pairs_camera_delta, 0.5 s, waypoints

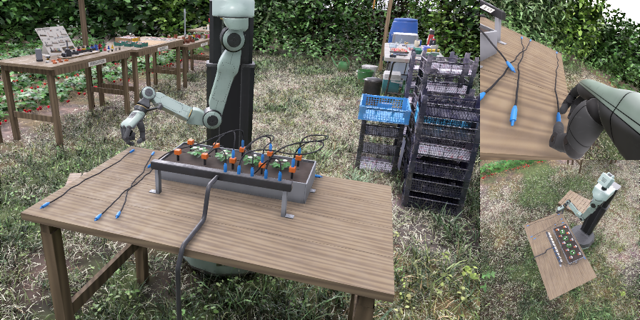R -504 -72 2020, 5 97 22, -59 21 -78, 10, tips 23 36 129, 24 77 131, 8 52 89, -13 49 79. Base. Camera 1507, 3 -93 -38

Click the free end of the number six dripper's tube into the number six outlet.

position x=+0 y=+0 z=+0 rotation rx=+0.1 ry=+0.0 rz=+0.0 grip=-1 thumb thumb_x=+0 thumb_y=+0 thumb_z=+0 index index_x=+0 index_y=-1 index_z=+0 middle middle_x=+0 middle_y=+0 middle_z=+0 ring ring_x=+0 ring_y=+0 ring_z=+0 | base forward=+99 left=+7 turn_left=+8.2
